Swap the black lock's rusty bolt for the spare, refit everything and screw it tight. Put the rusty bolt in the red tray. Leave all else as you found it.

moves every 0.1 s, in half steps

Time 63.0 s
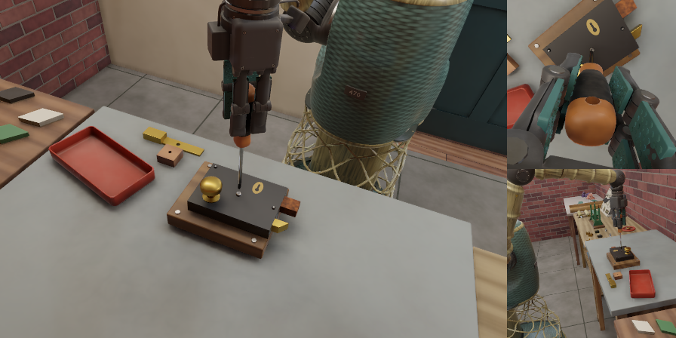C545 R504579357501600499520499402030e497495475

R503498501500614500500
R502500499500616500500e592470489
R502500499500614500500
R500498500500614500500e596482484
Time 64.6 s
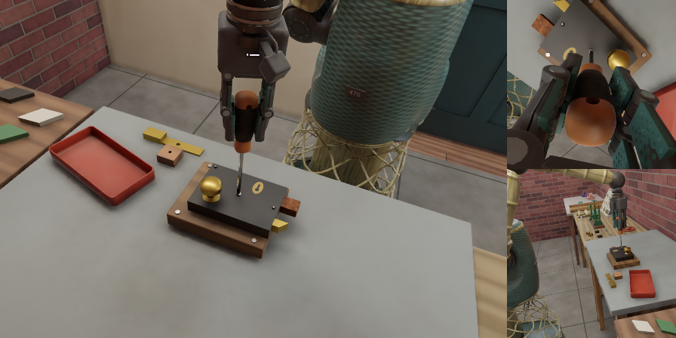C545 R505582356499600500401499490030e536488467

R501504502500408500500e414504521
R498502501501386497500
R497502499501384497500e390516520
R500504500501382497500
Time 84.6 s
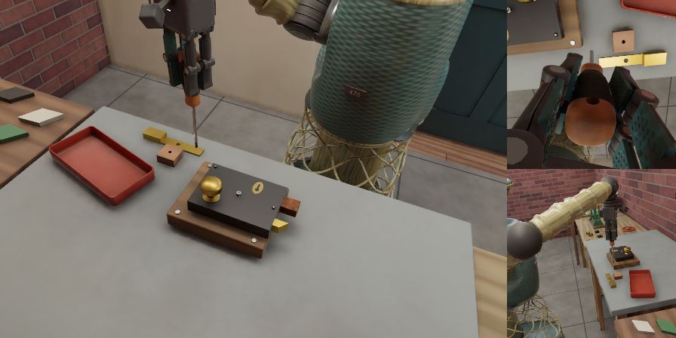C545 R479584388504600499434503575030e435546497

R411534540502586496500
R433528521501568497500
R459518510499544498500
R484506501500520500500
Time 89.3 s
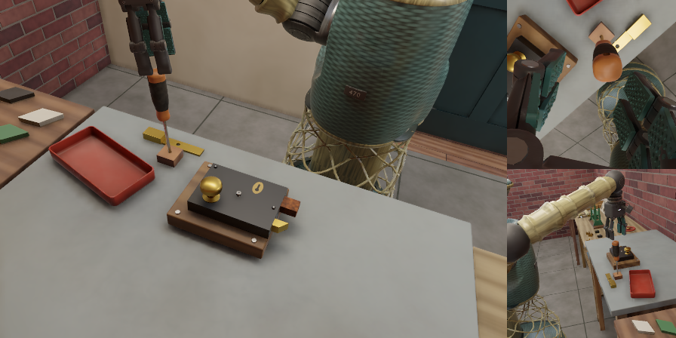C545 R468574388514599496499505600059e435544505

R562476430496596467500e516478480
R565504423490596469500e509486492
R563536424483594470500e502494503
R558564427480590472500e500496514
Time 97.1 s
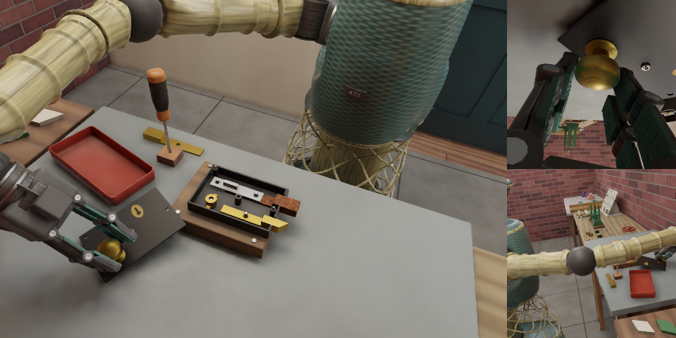C545 R458621326569572494528481594036e444584447

R498500501501498502500
R498502501
R501506502501500502500
R501508502
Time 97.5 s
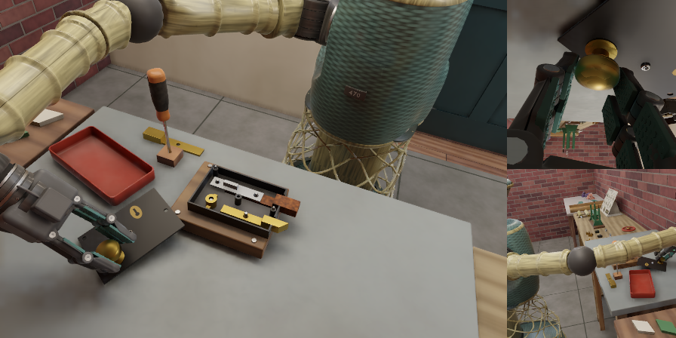C545 R458622326568573495528481594036e444584447

R501508502
R500498500
hold
hold
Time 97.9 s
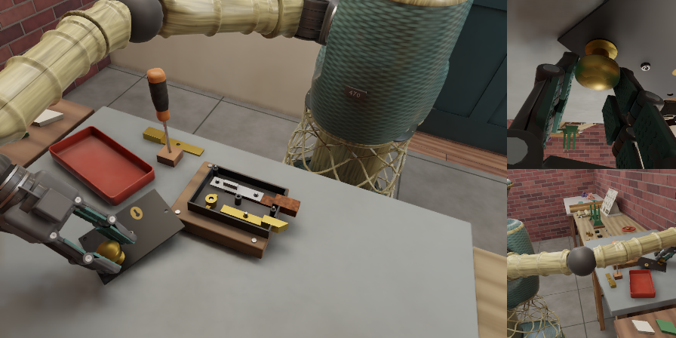C545 R458623326568573495528481594036e444584447

hold
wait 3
R503498501500500500511
hold
hold
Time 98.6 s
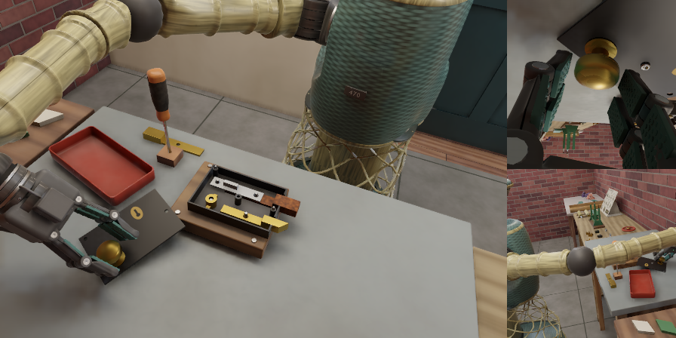C545 R458623326568573495528481594048e444584447

R500500500
hold
hold
hold
R502480499
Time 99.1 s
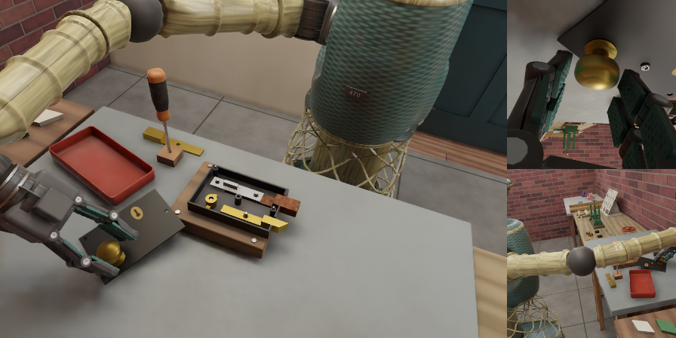C545 R458623326568573495528481594047e444584447

R503460501
R509442506501500509500
R519440514504498521500
R540442534510498546500
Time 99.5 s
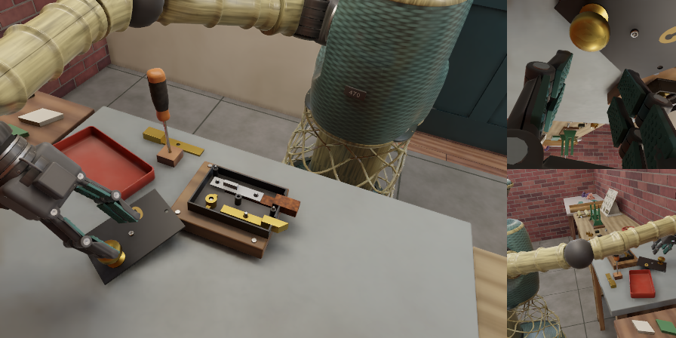C545 R460611328560580497529482594047e445576448

R562448553514496567500e515380545
R578456571514494579500e525372543
R584470577517494582500e542374533
R585484578519496578500e558380517
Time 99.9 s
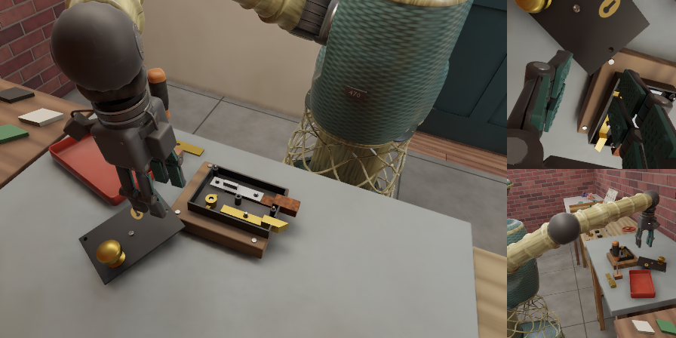C545 R476604343507599508534490593047e450550457

R589492581519496578500e575386499
R589502581520496580500e594394480
R586510576521496581500e617400461
R571516559520496573500e636406454
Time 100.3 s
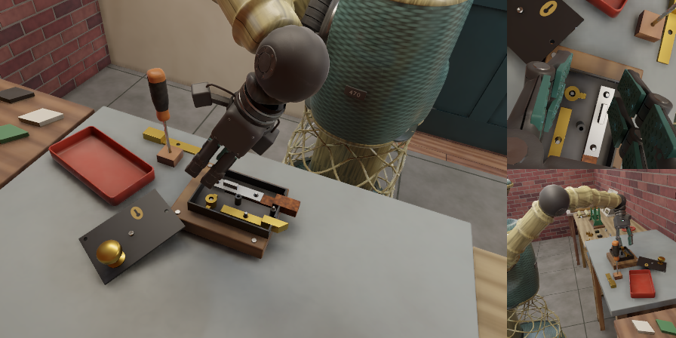C545 R492604358457589518535498594047e469527455

R552516545517498560500e649414455
R528510525511500536500e606446468
R511504510506500513500
hold
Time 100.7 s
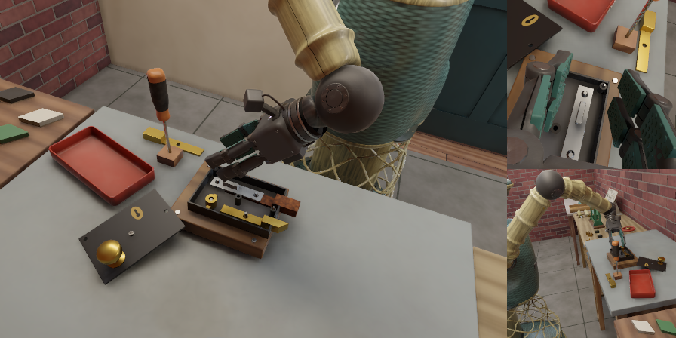C545 R499607364433571524534500594047e489515449

R499502498
R503500498500500500471
R504504500
R501508502
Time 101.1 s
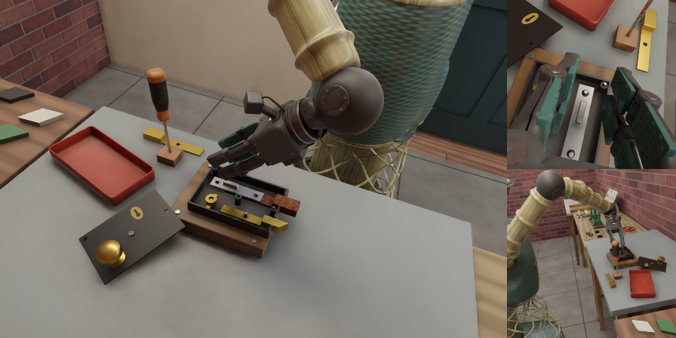C545 R499607364434571524534500594021e490515448

R501516502
R501522502
R501534502
R501542502e492518484
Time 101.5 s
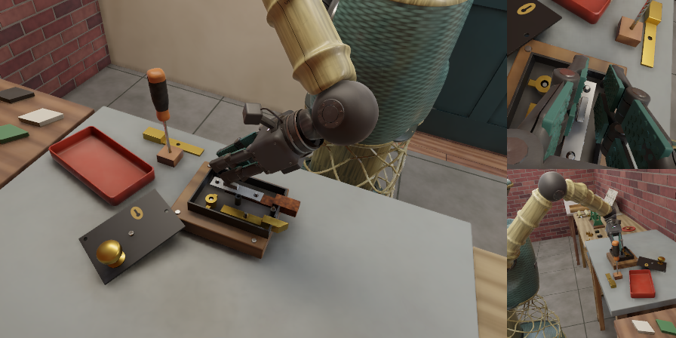C545 R500613364434571524534500594018e490516447

R501536502
R500522500
R501510502
hold
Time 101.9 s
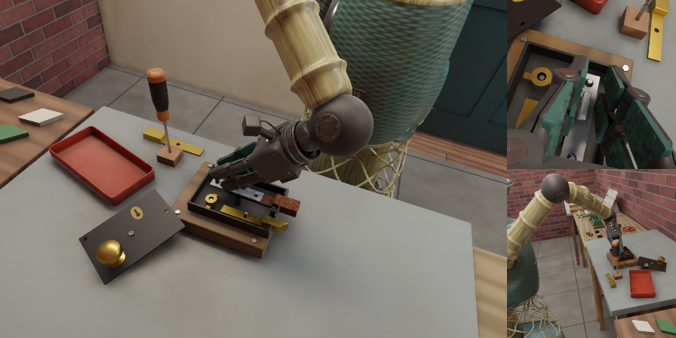C545 R500618365434571524534500594018e489519445

hold
hold
R502498499502500499482
hold
R500500500
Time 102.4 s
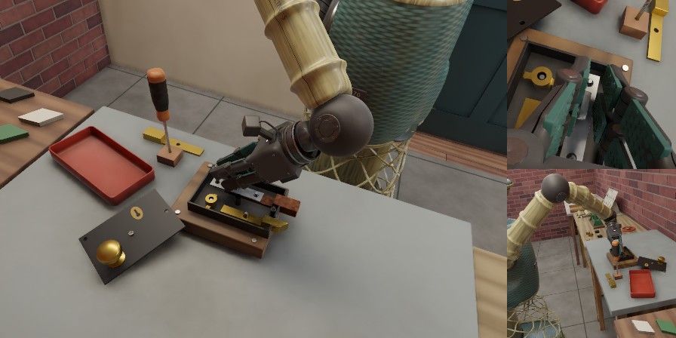C545 R500617365434571525534499594015e489519444

hold
hold
hold
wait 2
R500482500
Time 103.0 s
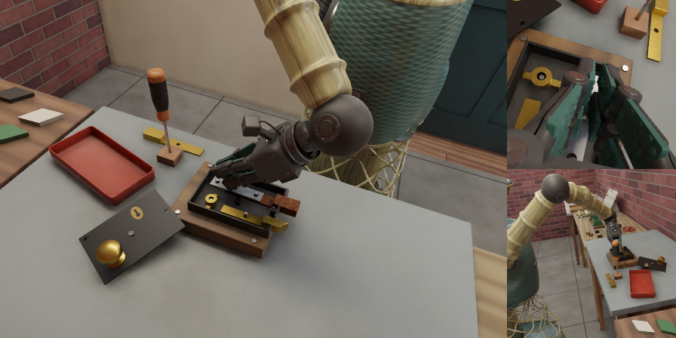C545 R500617365434571525534499594007e489519444

R502464503
R509452518e499478529
R515456538e496474538
R523478566498502501500e493470545
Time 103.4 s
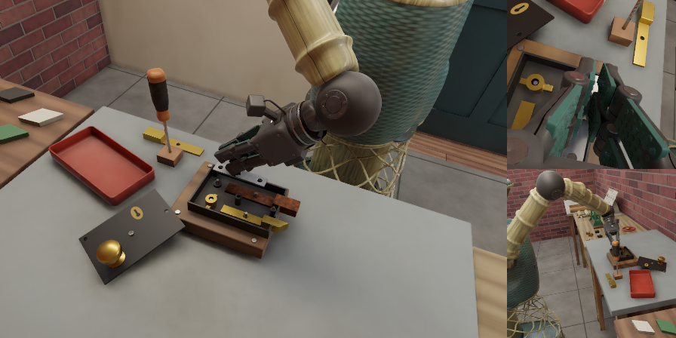C545 R501610367434571524534500594007e489514450

R533506586e492472543
R534544583e492490521
R526574567e491508496
R515582538e493520478
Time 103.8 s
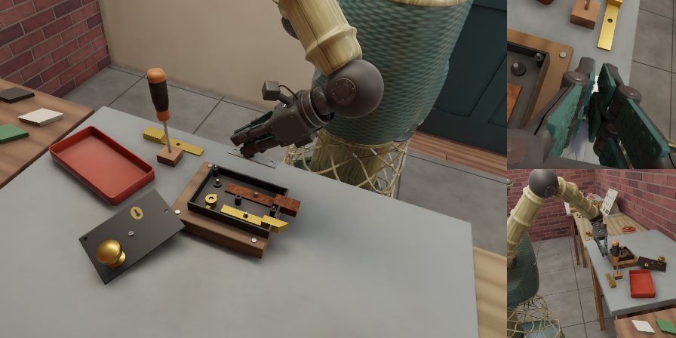C545 R507617385433571524535501594007e487512455

R507568515e496522472
R502542503
R500520500
hold
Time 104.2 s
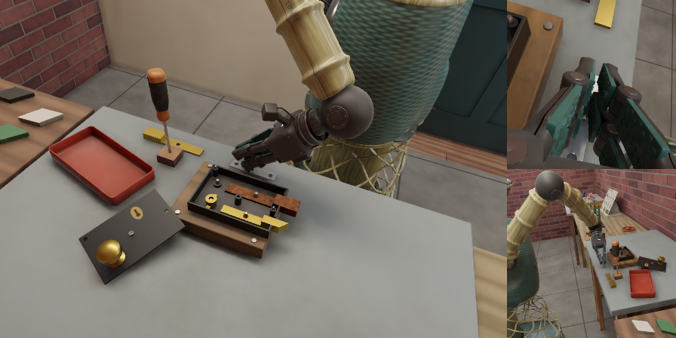C545 R508627387434571525535500594007e487515450

hold
R500502500499500498511
hold
hold
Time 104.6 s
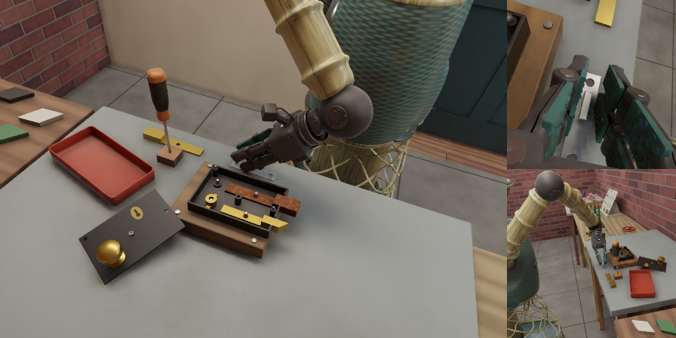C545 R508627387434571524535500594017e487515451

hold
hold
hold
R500484500500500500519
R503468498
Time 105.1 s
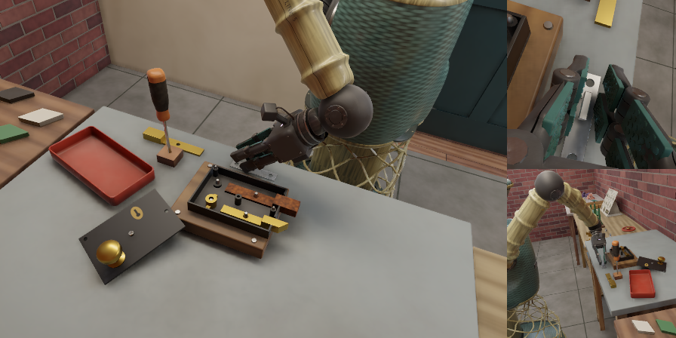C545 R508627387434571524535500594018e487515451

R510448486e510482515
R518434469e519484507
R533430441501500502500e536488486
R549434417e554496461
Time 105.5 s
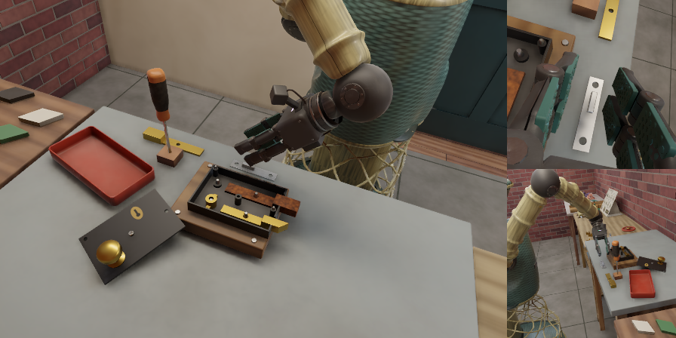C545 R510615382434571524535500594037e491511452

R562456399e566510436
R564484395501498502500
R555512408e589516431
R543524430e582512446
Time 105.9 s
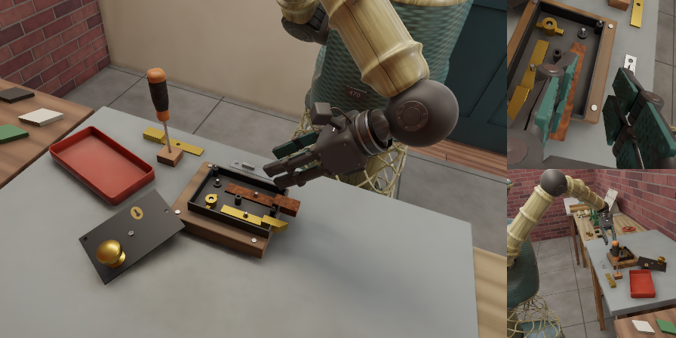C545 R523608362434571525535500594037e507514438

R526518462e546508471
hold
hold
hold
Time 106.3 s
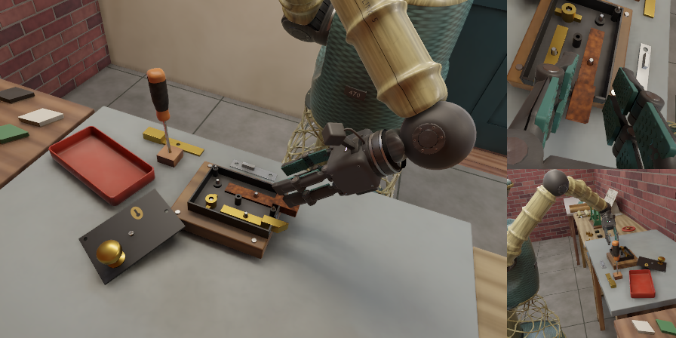C545 R527611355434571525535500594037e513515434

R503512498
R502526496
R502534496499500498500
R501532497
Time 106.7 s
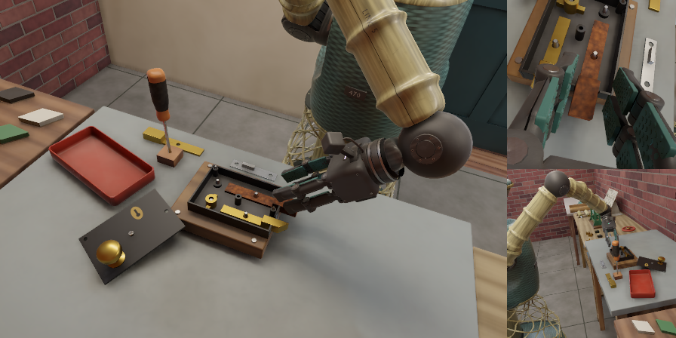C545 R528615354434571524534500594037e513517432

R500524500
R500514500
R500506500
hold
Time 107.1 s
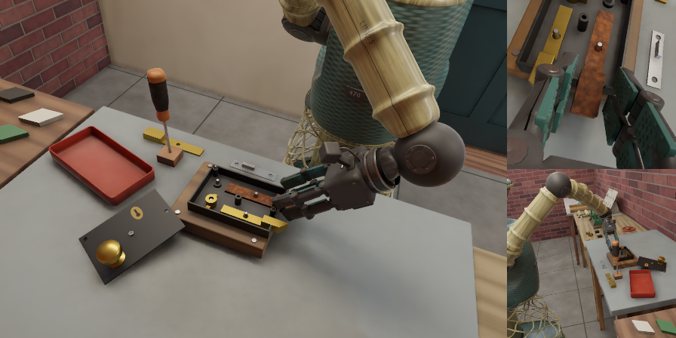C545 R528619354434571524534500594037e513518431

hold
hold
R500500500500500500463
hold
hold
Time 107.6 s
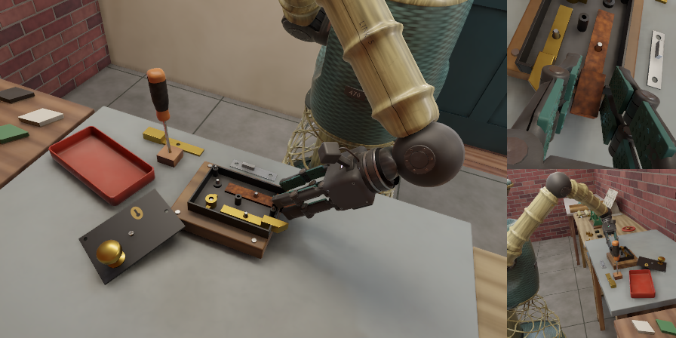C545 R528619354434571524534500594031e513518431

hold
hold
hold
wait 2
R501490502e497500502
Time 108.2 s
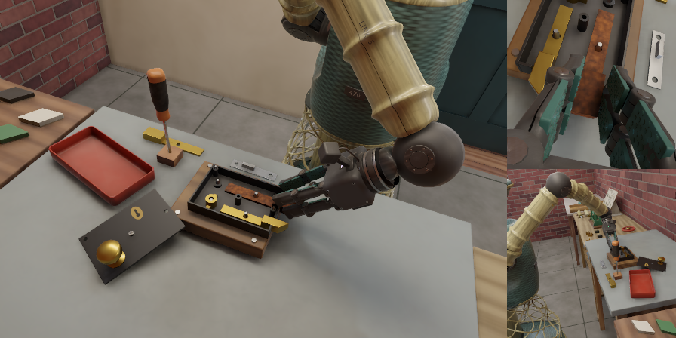C545 R528619354434571524534500594025e513518431

R501480502e496496505
R500470500e499490510
R498464501e500486512
R477462505501504502500e489486519
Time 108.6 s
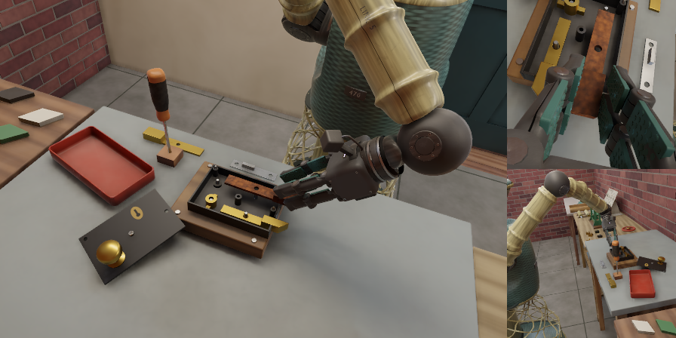C545 R527613354434571524535500594025e512517433

R448464512501508502500e472486527
R412470523500510500500e453488537
R388478529500512500500e438490544
R376486532500514500500e432494546
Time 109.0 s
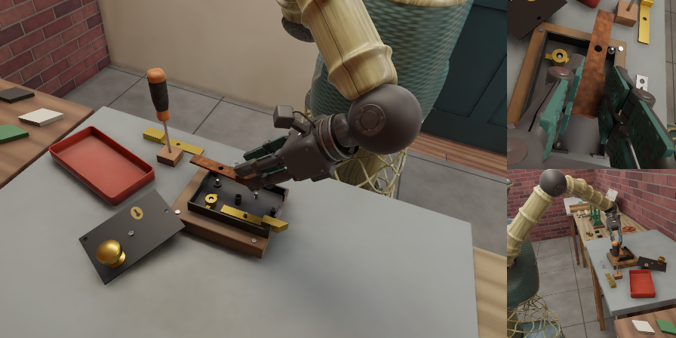C545 R511608358436571529541500591025e503514441

R375490530501514502500e433500543
R375496530501512502500e434504542
R375500530501510502500e438506540
R373506531499512503500e439510539
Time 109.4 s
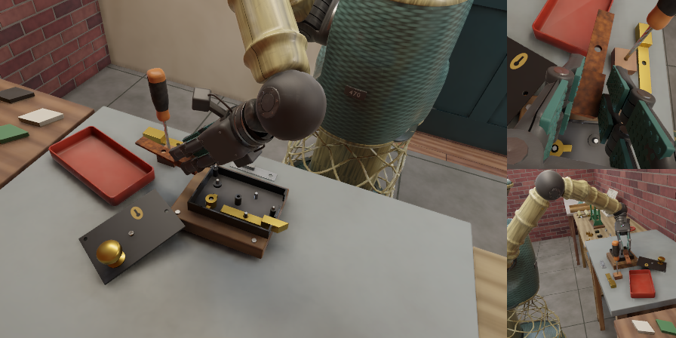C545 R483607365439571535549500587025e488515450

R376512532499512503500e442516535
R379520530501512502500e444520531
R382524527501512502500e447524524
R402530525500512500500
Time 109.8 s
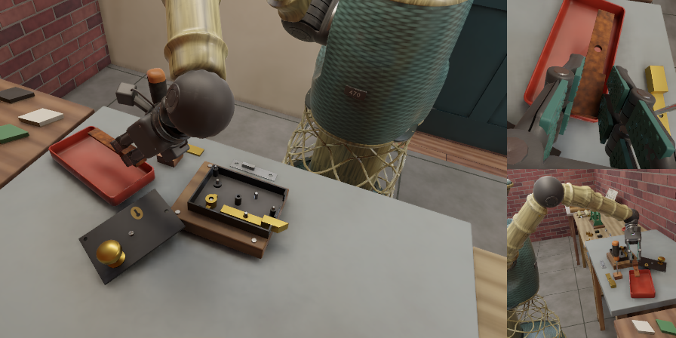C545 R457611371442571540557500582025e475519457

R426528518500510500500
R462516510
hold
hold
